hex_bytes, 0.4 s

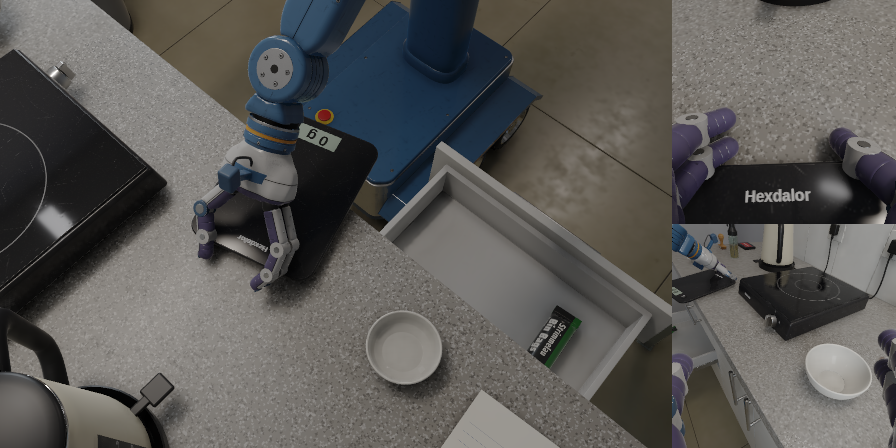R -473 531 867, 17 33 -93, -96 -14 -23, 126, tips 0 -75 146, 12 74 147, -12 74 147. L -132 721 306, -31 66 -69, -87 10 49, 65, tips 0 41 145, 12 -41 146, -12 -41 146. Camera 1656, -1 90 44, 100 2 0

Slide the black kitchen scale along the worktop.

8058017F98008008000008008008008008008008008008008087F97F980080080075E80080F7FF800800800800800800
